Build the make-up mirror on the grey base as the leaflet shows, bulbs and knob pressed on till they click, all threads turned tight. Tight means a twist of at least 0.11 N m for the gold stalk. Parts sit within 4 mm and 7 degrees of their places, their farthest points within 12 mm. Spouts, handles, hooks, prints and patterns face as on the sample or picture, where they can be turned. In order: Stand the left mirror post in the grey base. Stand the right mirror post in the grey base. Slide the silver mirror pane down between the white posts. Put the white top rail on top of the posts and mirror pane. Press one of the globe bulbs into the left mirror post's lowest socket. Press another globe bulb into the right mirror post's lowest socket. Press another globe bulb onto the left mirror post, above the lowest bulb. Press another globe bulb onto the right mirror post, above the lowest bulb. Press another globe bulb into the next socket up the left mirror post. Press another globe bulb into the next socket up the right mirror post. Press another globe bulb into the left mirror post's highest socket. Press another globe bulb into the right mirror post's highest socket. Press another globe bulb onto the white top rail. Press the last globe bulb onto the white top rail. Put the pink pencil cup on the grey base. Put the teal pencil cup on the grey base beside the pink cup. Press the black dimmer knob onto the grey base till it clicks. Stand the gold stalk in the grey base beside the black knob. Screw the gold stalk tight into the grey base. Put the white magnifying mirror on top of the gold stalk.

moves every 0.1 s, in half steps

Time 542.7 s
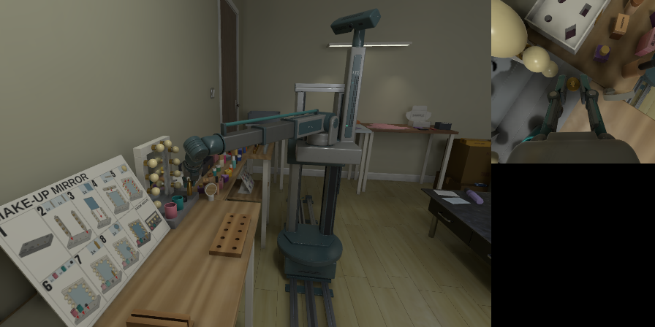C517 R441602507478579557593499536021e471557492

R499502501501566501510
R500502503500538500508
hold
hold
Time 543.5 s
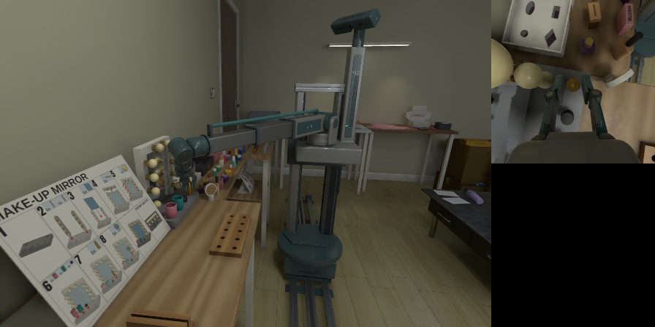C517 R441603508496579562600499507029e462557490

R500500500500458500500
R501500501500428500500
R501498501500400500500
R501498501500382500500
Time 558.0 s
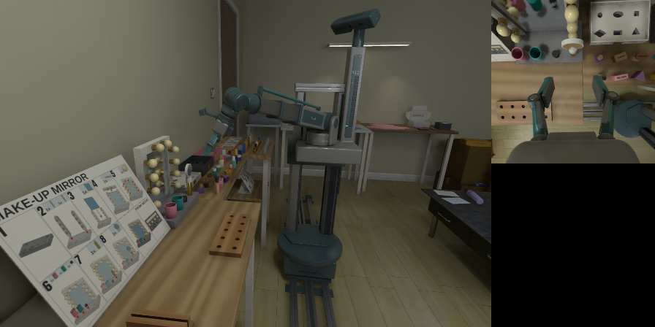C517 R464565504452588507514500599064e508521518

hold
hold
hold
hold
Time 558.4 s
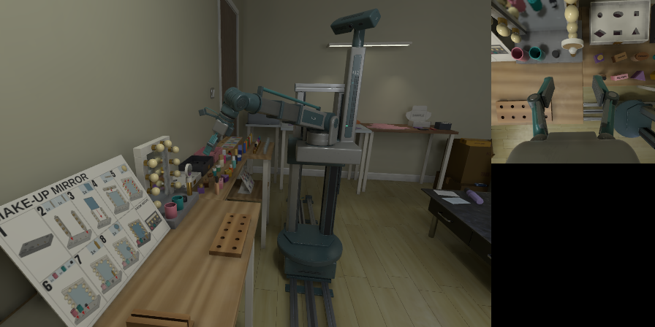C517 R464566504452588507514500599064e508521518

done
